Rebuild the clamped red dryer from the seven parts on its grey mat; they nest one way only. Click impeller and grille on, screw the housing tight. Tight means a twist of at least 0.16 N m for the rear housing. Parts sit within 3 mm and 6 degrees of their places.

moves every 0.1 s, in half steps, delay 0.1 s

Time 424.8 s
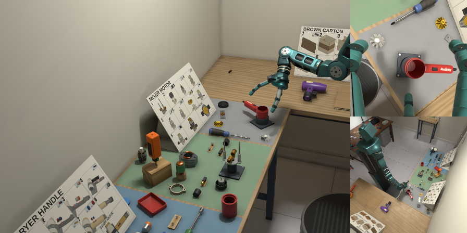C531 R591745680451586490485502599148t500416653i573542653m427542653e665696658

hold
R500486500502504500500t500506500i495497500m505497500
R500464500506510502500t500512500i490494500m510494500
R500444498510518505500t500511500i490494500m510494500
R502432498511524507500t500509500i491495500m509495500
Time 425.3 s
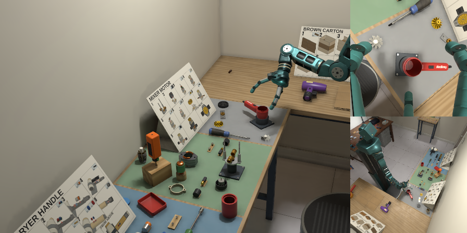C531 R591740680449586496490499600134t500425653i565538653m435538653e667697657

R504428498513528509500t500506500i491495500m509495500
R504430500513532511500t500505500i491495500m509495500
R502430502509534513500t500505500i491495500m509495500
R504430506505534514500t500507500i491495500m509495500
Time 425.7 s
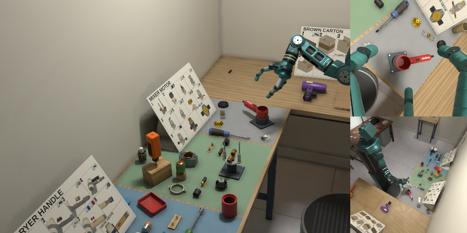C531 R592724681445582516513490599112t500433653i555532653m445532653e673699650

R505428510499532512500t500508500i491495500m509495500
R505426514491532511500t500508500i490494500m510494500
R509426519487532509500t500508500i490494500m510494500
R512426525487532507500t500508500i490494500m510494500
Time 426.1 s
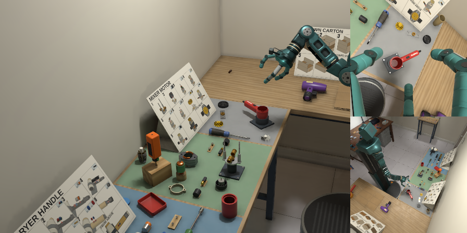C531 R594706684444578528541497591087t500443653i542524653m458524653e674699649

R517436539490534505500t500508500i496497500m504497500
R526450556494536504500t500508500i495497500m505497500
R533470569496534504500t500511500
R536488575496530506500t500504499i493496498m507496498
